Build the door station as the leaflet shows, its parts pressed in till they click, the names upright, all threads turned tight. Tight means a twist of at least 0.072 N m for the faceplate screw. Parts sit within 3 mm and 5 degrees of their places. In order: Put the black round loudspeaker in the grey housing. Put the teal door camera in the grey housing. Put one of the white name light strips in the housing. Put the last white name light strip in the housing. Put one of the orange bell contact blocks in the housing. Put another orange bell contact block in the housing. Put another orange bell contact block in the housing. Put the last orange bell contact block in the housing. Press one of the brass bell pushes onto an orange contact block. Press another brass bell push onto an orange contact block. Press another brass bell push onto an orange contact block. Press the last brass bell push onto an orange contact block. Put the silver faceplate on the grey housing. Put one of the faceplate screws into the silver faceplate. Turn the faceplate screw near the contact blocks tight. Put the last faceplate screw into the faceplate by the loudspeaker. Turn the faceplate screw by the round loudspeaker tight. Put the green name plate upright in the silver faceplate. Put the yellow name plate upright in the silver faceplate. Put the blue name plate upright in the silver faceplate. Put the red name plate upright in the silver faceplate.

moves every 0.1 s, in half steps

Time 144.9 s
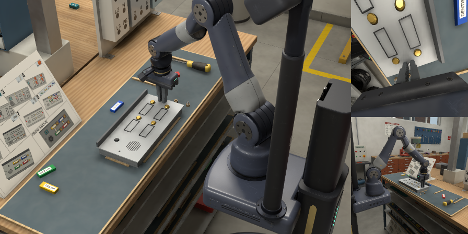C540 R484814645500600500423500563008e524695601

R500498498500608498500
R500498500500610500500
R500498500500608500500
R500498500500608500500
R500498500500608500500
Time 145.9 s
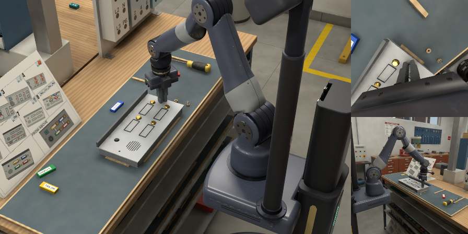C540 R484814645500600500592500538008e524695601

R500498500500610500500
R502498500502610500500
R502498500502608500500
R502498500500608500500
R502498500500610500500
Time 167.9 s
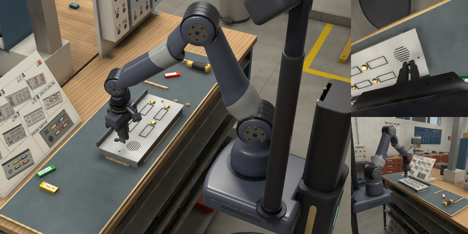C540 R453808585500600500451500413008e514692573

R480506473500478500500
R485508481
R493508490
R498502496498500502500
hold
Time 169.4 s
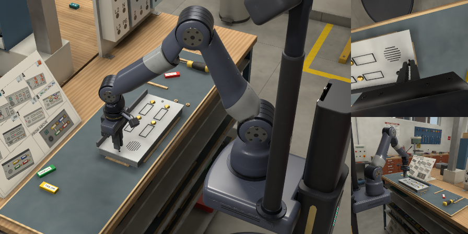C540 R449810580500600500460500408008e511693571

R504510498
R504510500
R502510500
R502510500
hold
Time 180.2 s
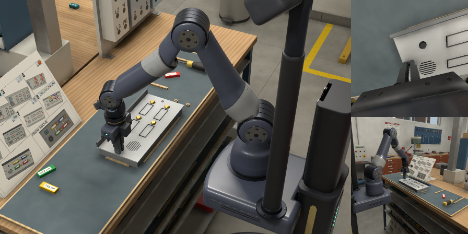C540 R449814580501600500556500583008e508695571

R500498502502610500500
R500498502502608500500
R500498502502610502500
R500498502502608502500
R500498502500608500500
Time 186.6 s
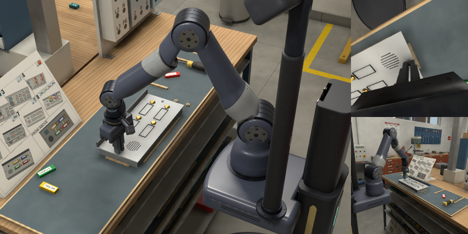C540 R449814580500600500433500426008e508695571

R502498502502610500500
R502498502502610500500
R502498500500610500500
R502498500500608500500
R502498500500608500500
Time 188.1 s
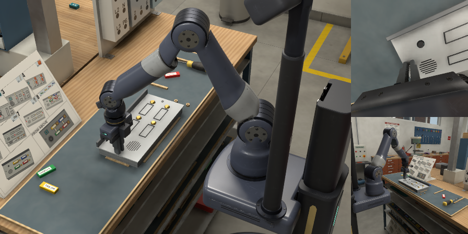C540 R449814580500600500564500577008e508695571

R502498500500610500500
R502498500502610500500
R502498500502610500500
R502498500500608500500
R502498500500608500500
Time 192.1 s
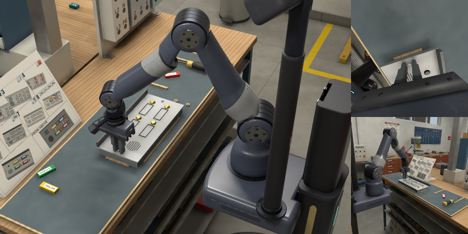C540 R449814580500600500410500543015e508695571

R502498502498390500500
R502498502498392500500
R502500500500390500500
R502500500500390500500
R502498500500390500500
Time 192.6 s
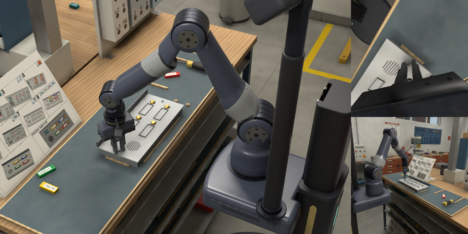C540 R449814580501600500418501443015e508695571

R502498502498392502500
R502498500498416502500
R502498500500458500500
hold
hold
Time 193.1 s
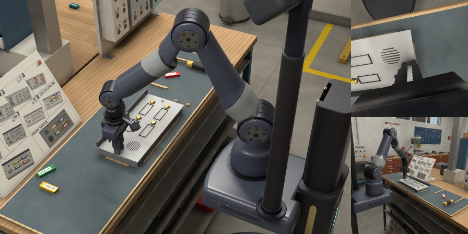C540 R449814580501600500464500407015e508695571

hold
R502500502500500500485
hold
hold
hold
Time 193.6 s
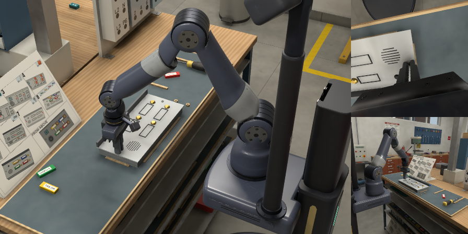C540 R449814580501600500464500407008e508695571

R502498500500526500500
R502498500500570500500
R502498500500598500500
R502498500502606500500
R502498500502610500500
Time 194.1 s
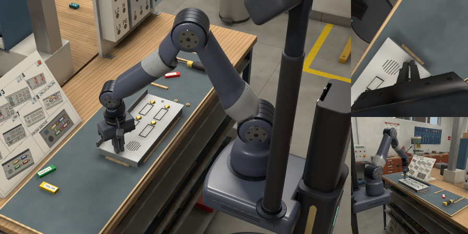C540 R449814580501600500410501457008e508695571

R502498500500610500500
R502498500500608500500
R502498500500608500500
R500498500500608500500
R500498500500610500500
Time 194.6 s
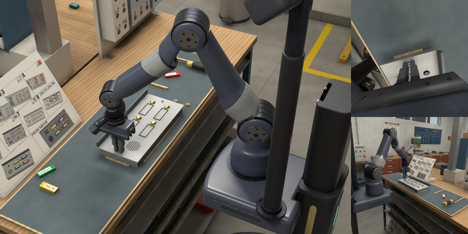C540 R449814580501600500417501556008e508695571

R500498500502608500500
R500498500502610500500
R500498500500610502500
R500498500500610502500
R500498500500608500500
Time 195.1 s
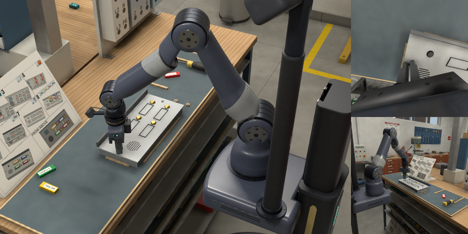C540 R449814580501600500506500600008e508695571

R500498502500608500500
R500498502502610500500
R500498502502610500500
R500498502502610500500
R500498502502610502500
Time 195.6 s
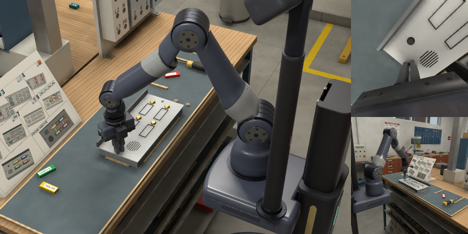C540 R449814580501600500589499545008e508695571

R500498502502610502500
R500498502502610500500
R500498502500608500500
R502498502500608500500
R502498502502608500500
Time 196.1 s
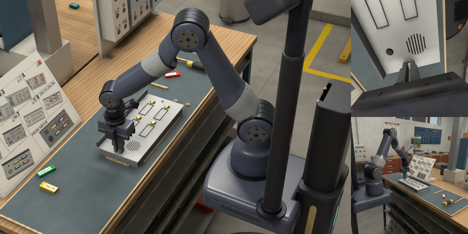C540 R449814580501600499585499447008e508695571

R502498502502610500500
R502498502502610500500
R502498502502610500500
R502498502502586500500
R502498502500540500500
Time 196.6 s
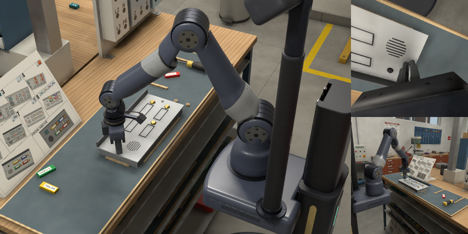C540 R449814580501600500511500401008e508695571

hold
hold
R502498502500500500510
R502498502500500500507
hold
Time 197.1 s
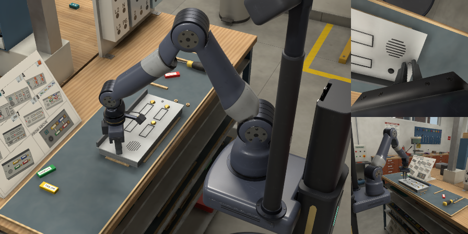C540 R449814580501600500509500400015e508695572

R502498500
R502498500500492502500
R502498500500456502500
R504500500500416500500
R502500500500398500500
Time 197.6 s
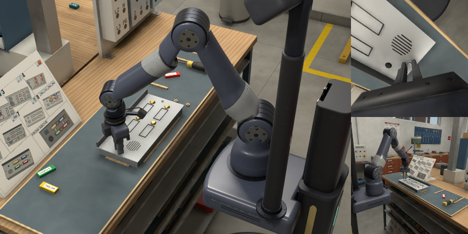C540 R449814580500600500550500413015e508695571

R502500500500398500500
R502498500500396500500
R502498500500396500500
R502498500498396500500
R502500500498396500500
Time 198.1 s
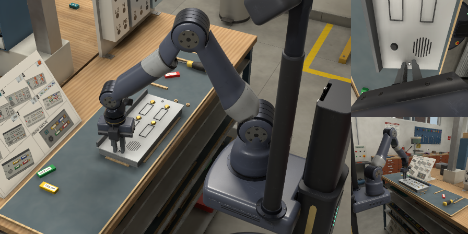C540 R449814580500600500600500494015e508695571

R502500502500396500500
R502498502500396500500
R502498500498396500500
R502498500498394500500
R502500500500394500500
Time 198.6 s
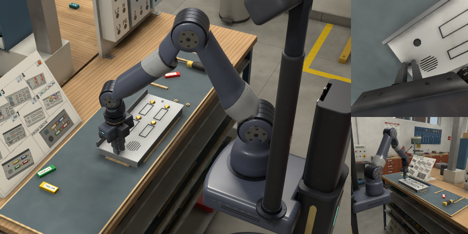C540 R449814580500600500560500580015e508695571

R502500500500396500500
R502498500498396500500
R502498502498404500500
R502498502500440502500
hold
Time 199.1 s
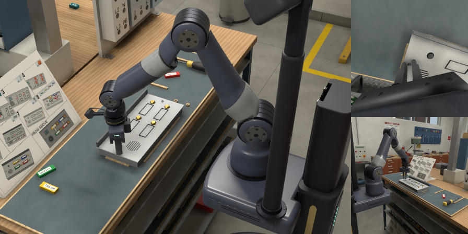C540 R449814580500600500489500599015e508695571

R502500500500496500500
hold
hold
R502498500500500500485
hold
hold
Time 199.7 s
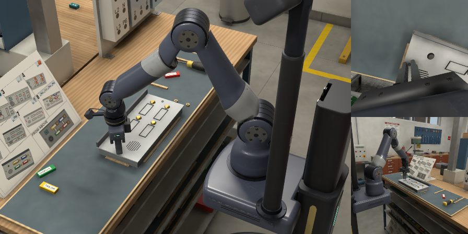C540 R449814580500600500488500599008e508695571

hold
R502498502500508500500
R502498502500544500500
R502498502500584500500
R502498500502600500500
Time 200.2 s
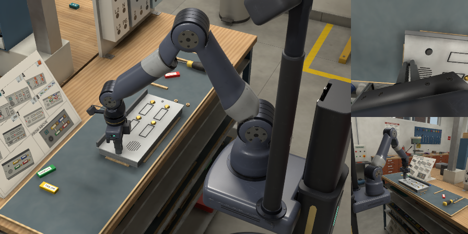C540 R449814580500600500520500598008e508695571

R502498500502604500500
R502498500500604500500
R502498500500606500500
R502498500500604500500
R502498500500606500500
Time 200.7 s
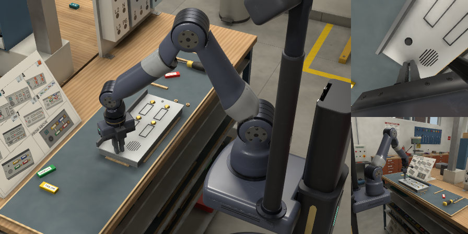C540 R449814580501600500593499537008e508695571

R502498500500606500500
R502498500502604500500
R502498500502604500500
R502498500500604500500
R502498500500604502500
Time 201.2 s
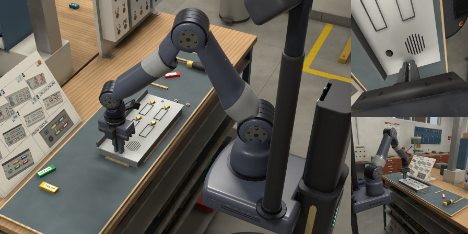C540 R449814580501600500582499442008e508695571

R502498502500604500500
R502498500500604500500
R500498500502598500500
R502498502502562500500
R502498502500522500500
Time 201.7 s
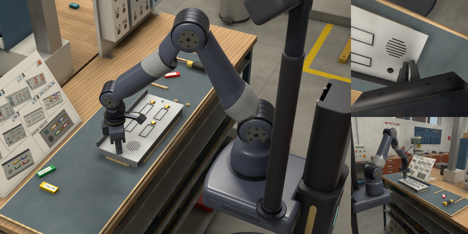C540 R449814580500600500511500401008e508695571

hold
hold
R502498502500500500516
hold
hold
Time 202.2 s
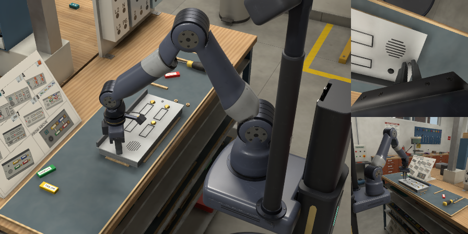C540 R449814580500600500510500400017e508695571

R502498500
hold
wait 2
R502498500
R502496500
hold
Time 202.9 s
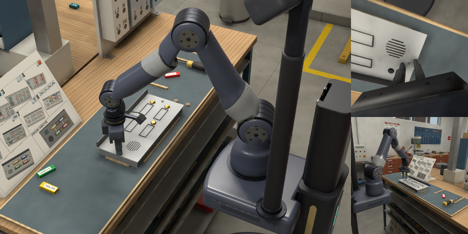C540 R449814580500600500510500400023e508695571

R502496500
hold
hold
hold
R492480500500498500513
R476462495500494500500
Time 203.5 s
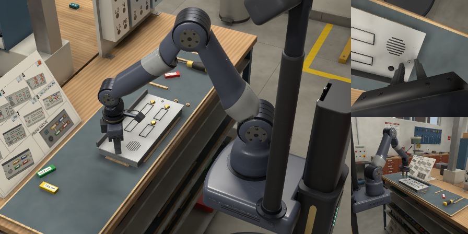C540 R448811580501600500511500401032e509695571

R445458487500484500500
R417468481500474500500
R401480476500470500500
R397488476500468502500
R395494475500468502500
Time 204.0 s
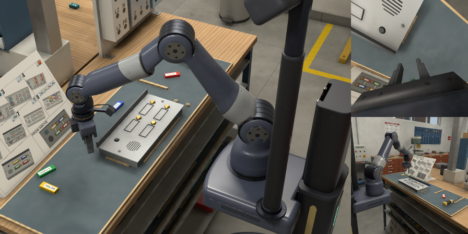C540 R423805574500600500536500407036e498702569

R395500475500468500500
R395506475498468500500
R399514476498470502500
R407530478500474502500
R419544481500480502500
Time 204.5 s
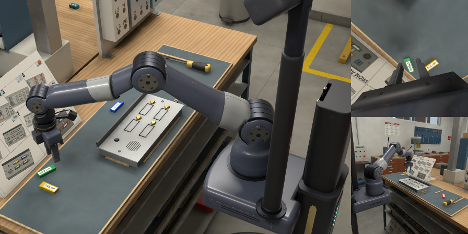C540 R395810567501600500560499420036e479725566

R447548489500488502500
R476540497
R494522500
hold
hold
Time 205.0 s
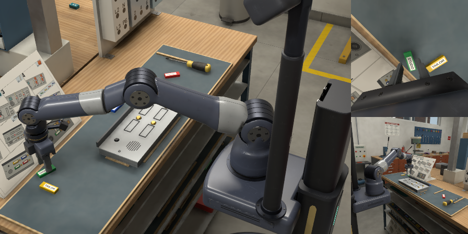C540 R390818566501600500563500422036e472738565

hold
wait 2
R502508498
R502516496
R502518498
R502516500
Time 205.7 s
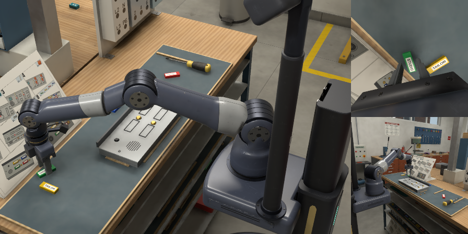C540 R390820565500600500562500422036e472739565

hold
hold
hold
hold
R504498502500500502463
hold
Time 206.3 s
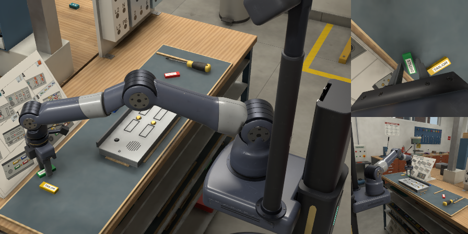C540 R390822566500600500562500422031e472739565

R502498500
hold
R502494500500498500500
R508478502500494500500
R514458507500484500500
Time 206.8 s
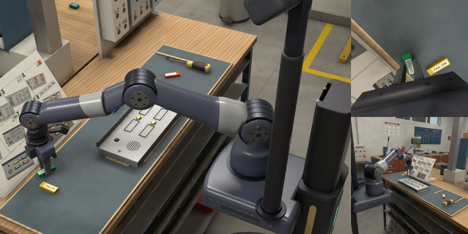C540 R391820566500600500564500423021e472738565

R529446514500464500500
R545446523500444500500
R556456528500432500500
R560468528500424500500
R562476528500420498500
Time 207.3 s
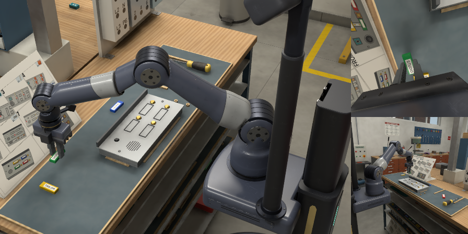C540 R402808571499600500594501466021e482720567

R562480530500420498500
R562486530498422500500
R562488530498420500500
R562490530500420500500
R562494530502420500500
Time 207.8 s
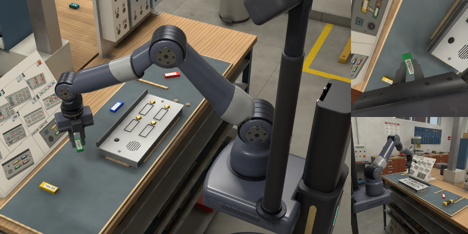C540 R419805579499600500591501541021e494706571

R562496530500420500500
R562496530500418498500
R562496530500418498500
R562498530500420500500
R562498530500420500500
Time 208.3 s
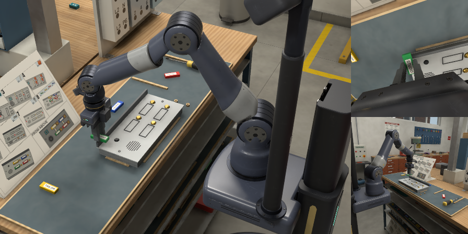C540 R435805587500600500538500593021e504698574

R562498530500418500500
R562500530500420500500
R562500530500420500500
R562500530500420500500
R560500530500418500500
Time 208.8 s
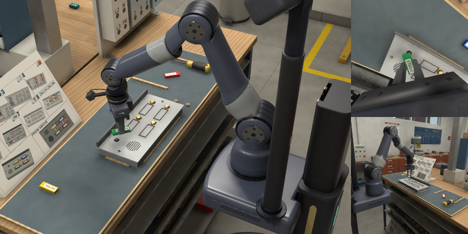C540 R452805595500600499463500593021e514692577

R562504528500418500500
R562506528502422500500
R560510530502434500500
R554514527500452500500
R543520521500474500500
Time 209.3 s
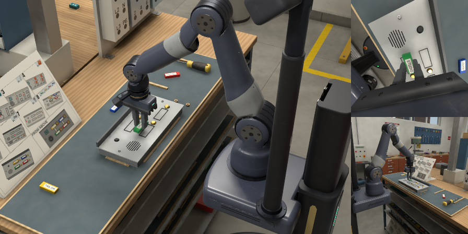C540 R468807603500600500414500552021e523688579

R527522512
R514514507
hold
R502500500
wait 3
R500498500500498500500
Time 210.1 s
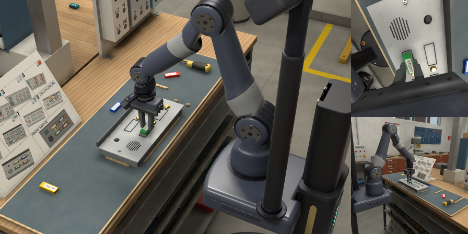C540 R471810605500600500412500548021e523689581

R498500500
R498508500
R500516500
R502518500
R502518500
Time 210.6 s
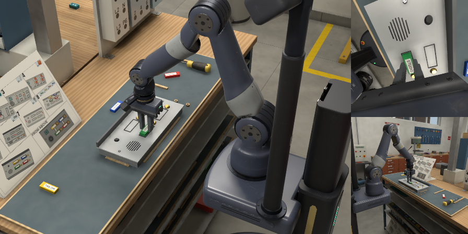C540 R471812605500600500412500548021e521689581

R502522500
R502524500
hold
R502520500
R502508500
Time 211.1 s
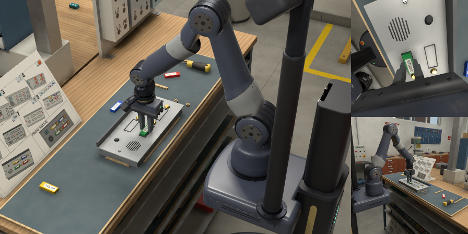C540 R471813605499600500412499548021e521690581

R502496500
R502494500
hold
hold
R502494500500500498516
hold
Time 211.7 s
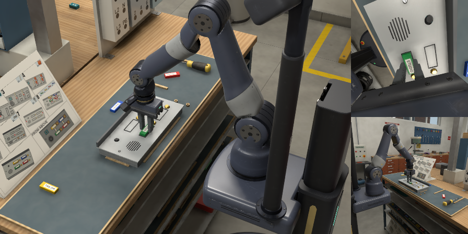C540 R471812605500600500412500548026e521689581

R502492500
hold
R502500500
hold
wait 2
R498490498500502500500
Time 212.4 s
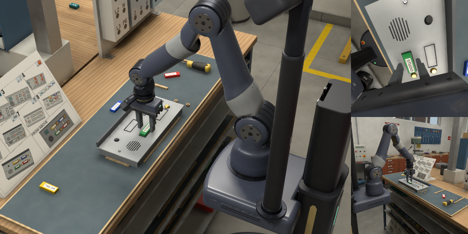C540 R471812605500600500412500548037e521689581

R492472494500506500500
R473466478500518502500
R448476459500534500500
R429488445500546500500
R420496439500552500500
